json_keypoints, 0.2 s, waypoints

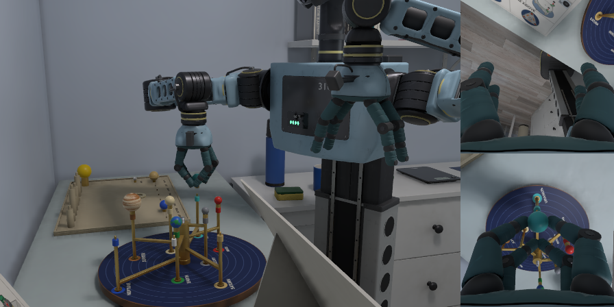R 352 -168 169, 0 0 -100, -61 79 0, 21, tips 19 -17 131, 19 20 131, -19 7 130, -19 -4 130. L 371 263 307, 0 0 -100, 0 -100 0, 112, tips 19 66 131, 19 -66 131, -19 -66 131, -19 66 131. Base. Camera 1007 615 448, -69 -70 -21, -71 70 0
{"right": {"points": [352.8, -168.2, 289.3, 364.7, -184.4, 169.2, 339.9, -152.2, 169.3], "thumb": [18.7, -17.2, 130.8], "index": [18.6, 19.6, 130.9], "middle": [-18.6, 6.5, 130.4], "ring": [-18.6, -4.5, 130.3]}, "left": {"points": [371.5, 262.4, 426.8, 371.3, 196.7, 306.7, 371.3, 328.4, 306.8], "thumb": [18.6, 66.1, 131.0], "index": [18.6, -66.1, 131.1], "middle": [-18.6, -66.1, 131.1], "ring": [-18.6, 66.1, 131.0]}, "base": [0.0, 0.0, 0.000]}

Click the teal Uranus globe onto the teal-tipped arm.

{"right": {"points": [352.7, -168.6, 279.9, 360.1, -179.0, 159.9, 344.4, -158.7, 159.9], "thumb": [18.7, -7.1, 127.5], "index": [18.6, 3.3, 124.9], "middle": [-18.6, -7.4, 123.4], "ring": [-18.6, 9.6, 122.9]}, "base": [-0.1, 0.1, 0.000]}
